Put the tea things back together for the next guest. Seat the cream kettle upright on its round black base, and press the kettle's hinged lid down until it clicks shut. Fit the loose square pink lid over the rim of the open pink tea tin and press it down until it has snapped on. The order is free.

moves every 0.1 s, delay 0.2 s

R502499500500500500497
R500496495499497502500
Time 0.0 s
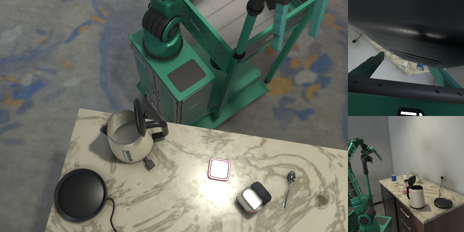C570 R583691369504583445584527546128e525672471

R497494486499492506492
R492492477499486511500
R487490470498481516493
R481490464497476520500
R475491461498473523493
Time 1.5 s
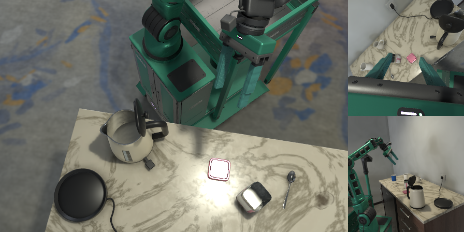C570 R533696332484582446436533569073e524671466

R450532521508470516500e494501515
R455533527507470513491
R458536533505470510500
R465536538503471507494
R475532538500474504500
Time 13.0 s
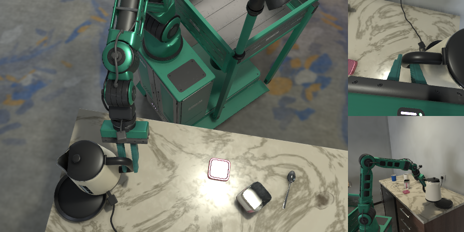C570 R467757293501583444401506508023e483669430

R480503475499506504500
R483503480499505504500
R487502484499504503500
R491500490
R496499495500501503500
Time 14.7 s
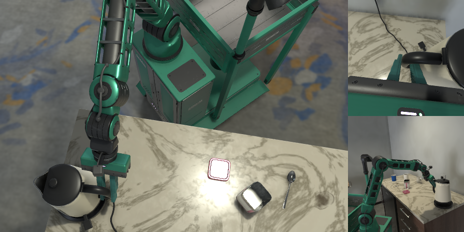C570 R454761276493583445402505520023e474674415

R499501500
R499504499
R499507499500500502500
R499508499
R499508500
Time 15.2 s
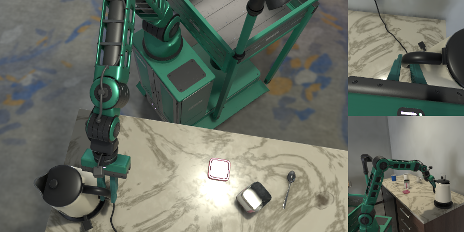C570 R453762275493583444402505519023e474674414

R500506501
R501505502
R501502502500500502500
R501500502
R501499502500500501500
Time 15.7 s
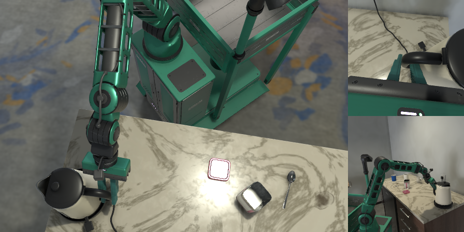C570 R453768274494583444402506519023e472676412

hold
hold
R501497502500500503500
hold
hold
hold
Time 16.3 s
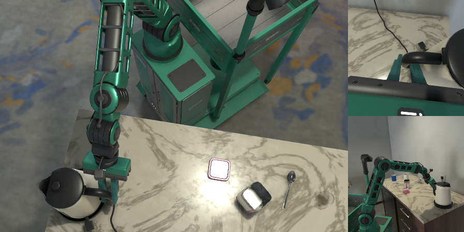C570 R453768275494583444402505519023e472675412

hold
R501497502
hold
hold
hold
hold
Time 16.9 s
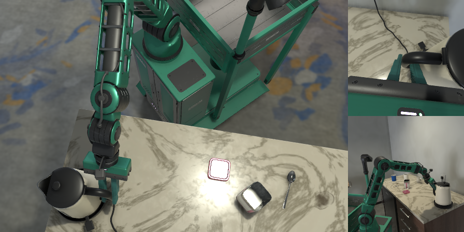C570 R453768275494583444402505519023e472675413

R500499501500500500523
hold
hold
R502499501
hold
hold
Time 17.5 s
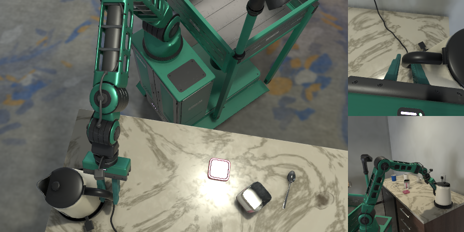C570 R453768275494583444402506519046e472675413

hold
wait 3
R502500500500500498500
hold
hold
hold
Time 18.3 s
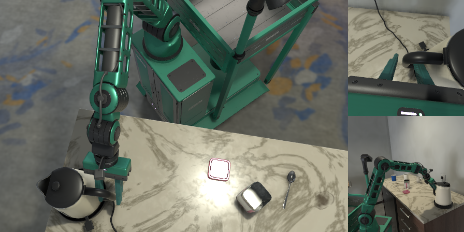C570 R453769274495583444402507519046e472676412

R500492506
R501483512
R502471520
R504465524
R508460529
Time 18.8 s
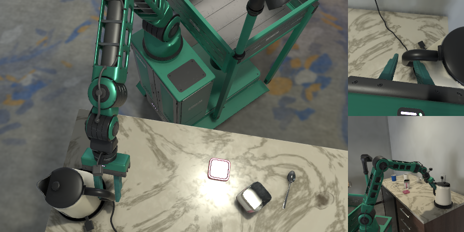C570 R453764278495583444402507519046e473674415

R517463529500500500510
R533476525
R547492519500499501518
R554503514
R553507513500499502528
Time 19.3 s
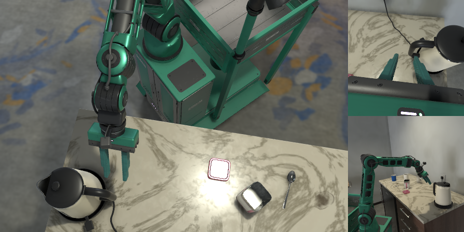C570 R466749292495583444402507519046e486668433

R554511512
R555512511500500502509
R553515511500500501500
R555516511499499501508
R552517511499499501500
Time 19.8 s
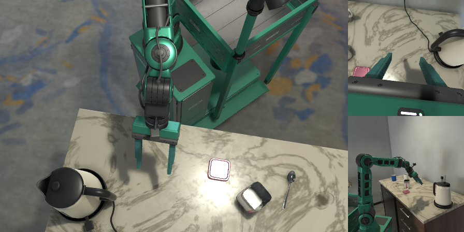C570 R494755298493582443402504518083e493667438

R552519511500499502507
R552521511
R551522511500500501506
R551523511500500501500
R551523511500499501505
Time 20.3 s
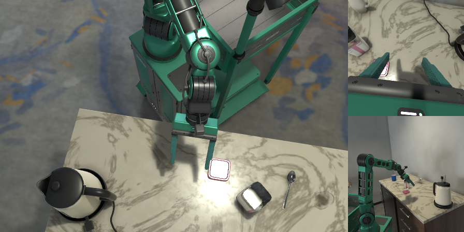C570 R518764303492581443401502517104e495668434

R544521509500499501500
R538518508499499501503
R529514506
R521509505
R511504502
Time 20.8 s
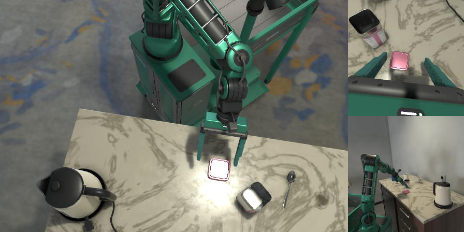C570 R542776308491581442401500516112e498671419

hold
hold
hold
R501507498500500501497
R500515496500500501494
R499523492
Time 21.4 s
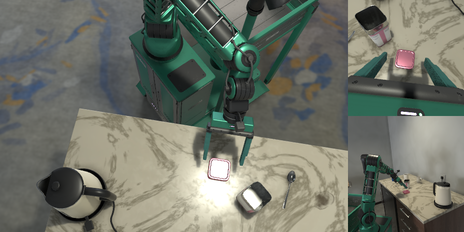C570 R545777308491581442401500516112e499672416

R499527491500501500490
R500529491
R500527492
R499522493
R500515495
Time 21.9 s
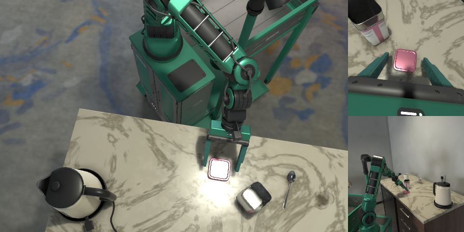C570 R544790304490581442401500517102e500677404

R501507499
R501502500500500500497
R501499500500500500497
hold
R501499501500500500460
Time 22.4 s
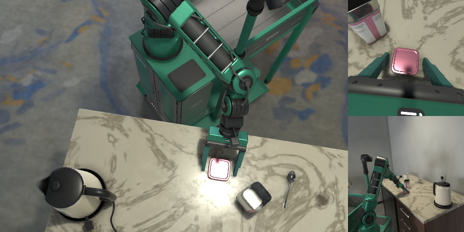C570 R544796302490581442401500517102e500679400

R501499501500500500460
R501499500500500500460
R501500500500500500490
R501500501500500500490
R501499501500500500490
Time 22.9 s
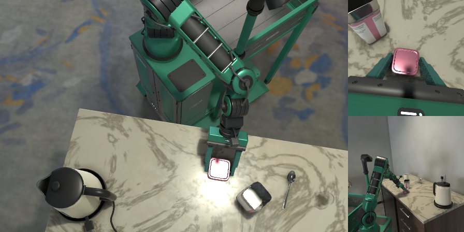C570 R544796302490581442401500517080e500679400

hold
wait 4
R503490499499497501500
R504479498499493501500
R505468498499490501500
R505461498498487501500
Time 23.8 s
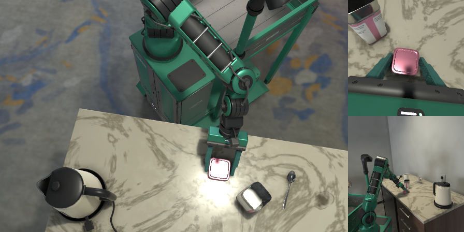C570 R544793302491581441401499514080e499677403

R507453497498485501500
R508449496498484501500
R511448493498483501500
R514453490498483501500
R518459485497482501500
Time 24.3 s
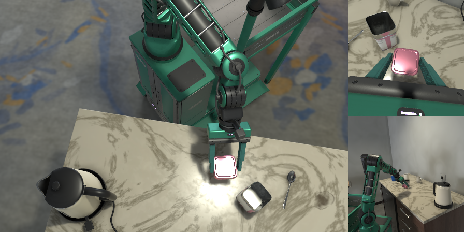C570 R547770300505579439401497488080e496670421

R523467482497482501500
R528479477497482501500e487508472
R531488473497482501500
R534498470497482501500
R536504471498484501500
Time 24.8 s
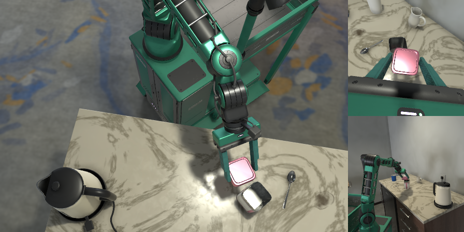C570 R557753292522577439408494460080e493671419

R526512478498489501500
R516516487
R507515495499498500500
R503512499
R501506501
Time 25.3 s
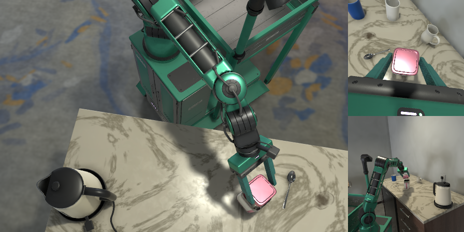C570 R571758278534575444421491440080e493679400

hold
hold
hold
R501505501
R501511502
R501513501
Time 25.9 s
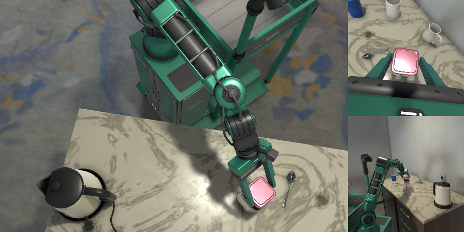C570 R571760278534575444421491439080e493679399

R501509499
R502507497501499500500
R502506496
R501506495500500500500
R501505495500500500500
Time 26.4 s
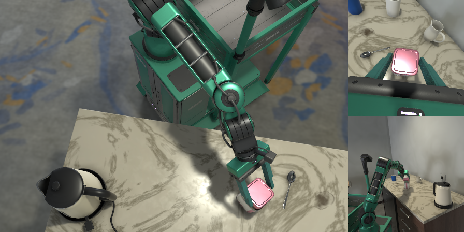C570 R571766278535576445421492439080e493681396

R501505497504500500500
R501506499507500499500
R500508501508500499500
R500508502507500499500
R501505502
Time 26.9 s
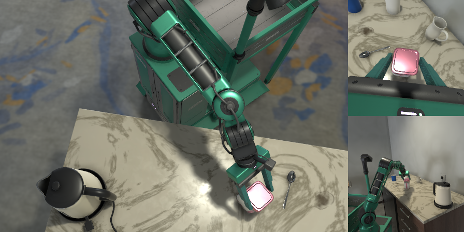C570 R571769276535578449421495438080e492683393

hold
R501500501
hold
R501501501
R501504501
R501509501
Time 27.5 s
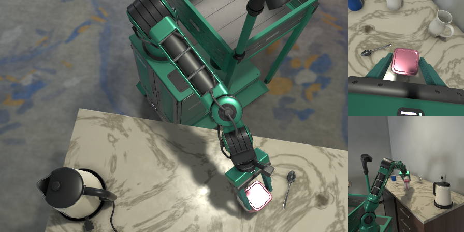C570 R571771276536581454421500438080e492684390

R501511501
R501513501
hold
R501513501502500501500
hold
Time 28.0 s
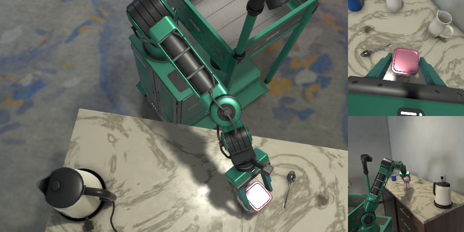C570 R571771276537580453421500438080e492684390

hold
R501506501
R501500501
R501497501
R501496501
hold
R501497501
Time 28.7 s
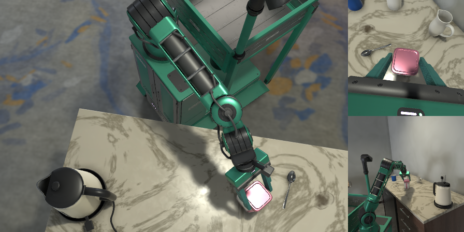C570 R571771276536581454421500438080e492684390

hold
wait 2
R501500500
R501502500500500500521
R501502501
hold
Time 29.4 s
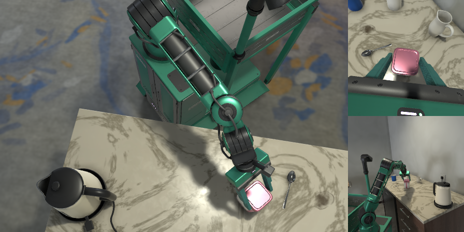C570 R571771276536581454421500438080e492684390

hold
R501498500
R501490500
R500480501
R498471505
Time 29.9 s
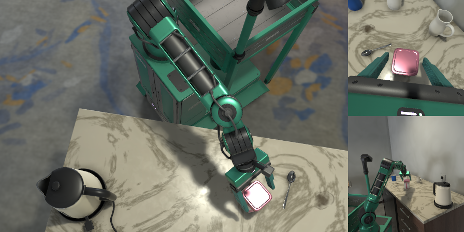C570 R571771276536581454421500438101e492684391

R494465510500500500506
R487462518
R482463525500500500509
R483468525
R484473522
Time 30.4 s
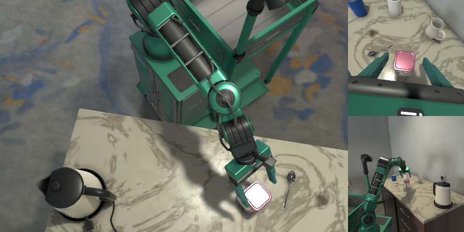C570 R567754282536581454421500438101e490677403

R489481517
R492486512
R497493507
hold
hold
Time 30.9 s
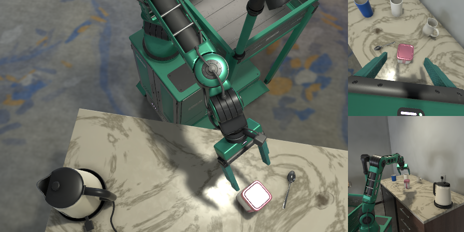C570 R560743291536581454421500438110e488673414

hold
hold
hold
hold
hold
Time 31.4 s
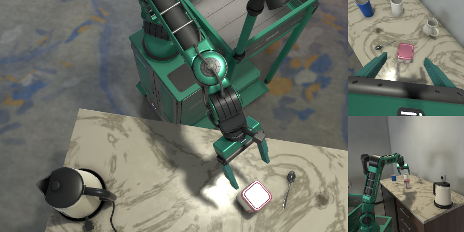C570 R560743291536581454421500438110e488673415

hold
hold
hold
hold
hold
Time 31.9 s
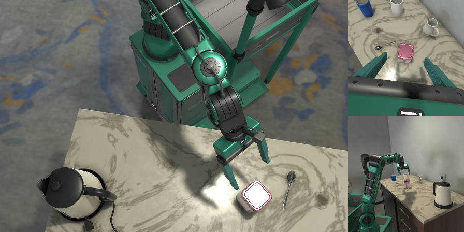C570 R560743291536581454421500438110e488673415

done
